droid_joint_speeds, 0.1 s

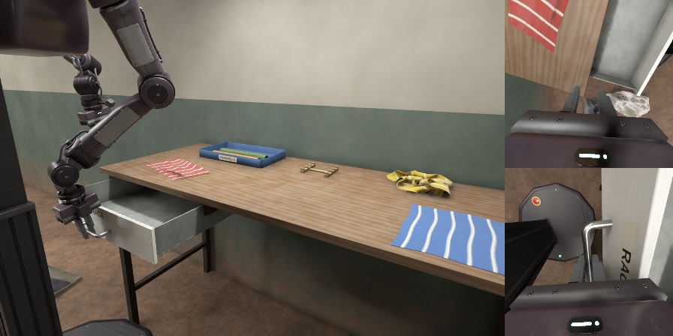R joints 32 4 -133 77 -26 -58 75, 100 -24 747, 18 -3 -98, 97 -14 19, 12. L joints 81 45 -122 120 -54 -33 68, 346 168 982, 17 0 -99, -99 0 -17, 34. Torso joints 946. Base. Camera -432 -832 1202, 87 41 -28, 42 -91 0

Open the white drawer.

[0.00, 0.00, 0.00, 0.00, 0.00, 0.00, 0.00, 1.00, 0.00, 0.00, 0.00, 0.00, 0.00, 0.00, 0.00, 0.69, 0.000, 0.000, 0.000, 0.00]
